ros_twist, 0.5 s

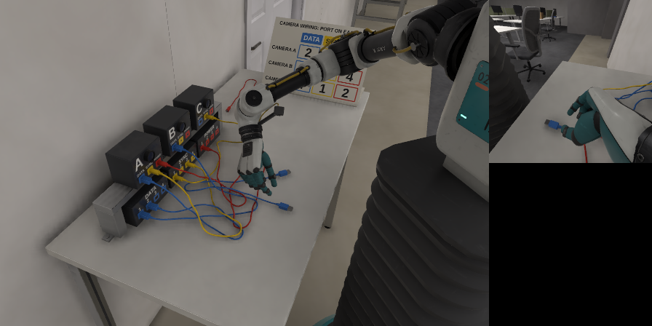R 282 -341 64, -39 39 -83, 70 71 0, 12, tips 15 28 124, 15 65 126, 7 44 74, -10 40 66, -21 39 59. Base. Camera 594 328 722, -26 -74 -62, -94 33 1

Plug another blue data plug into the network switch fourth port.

twist: {linear: {x: -0.049, y: 0.046, z: -0.085}, angular: {x: 0.00, y: 0.01, z: -0.01}}
gripper: {position: 0.011}
thumb: {thumb_x: 0.000, thumb_y: 0.000, thumb_z: 0.000}
index: {index_x: 0.000, index_y: 0.000, index_z: 0.000}
middle: {middle_x: 0.000, middle_y: 0.000, middle_z: 0.000}
ring: {ring_x: 0.000, ring_y: 0.000, ring_z: 0.000}
little: {little_x: 0.000, little_y: 0.000, little_z: 0.000}
cmd_vel: {linear: {x: 0.000, y: 0.000}, angular: {z: 0.000}}
